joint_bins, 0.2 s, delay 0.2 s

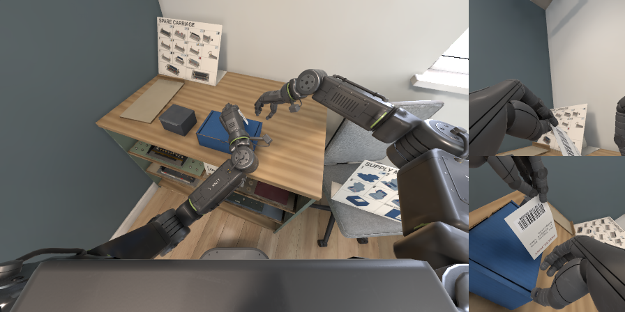R joints 78 41 -78 83 98 -50 -27, 608 -114 937, 8 12 -99, 49 86 15, 26, tips 13 20 105, 18 59 105, 3 59 106, -11 59 102, -24 61 92. L joints 23 -1 -48 102 -74 -66 99, 573 -8 993, 94 -9 -32, -32 -53 -78, 0, tips 8 -40 102, 17 -38 104, 3 -44 106, -10 -42 102, -23 -44 92. Torso joints 680. Base. Head 0 54. Camera 126 -2 1340, 58 0 -82, 0 -100 0

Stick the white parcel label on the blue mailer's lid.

128 128 128 128 128 128 128 85 128 128 128 128 128 128 128 128 128 128 128 128 128 128 128 123 134 129 131 127 130 133 0 128 128 128 128 128 128 128 128 128 128 128 128 128 128 128 128 128 128 128 128 128
